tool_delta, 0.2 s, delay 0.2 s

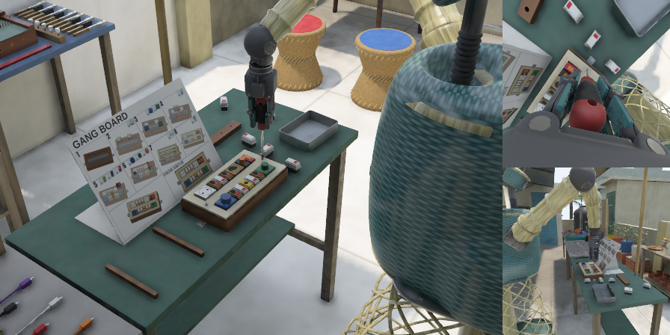R 14 917 1501, 1 100 0, 97 -1 -24, 29. Base. Camera 1905, -1 59 81, 100 2 0

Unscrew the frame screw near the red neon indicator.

R501499491501500512471 B500500500
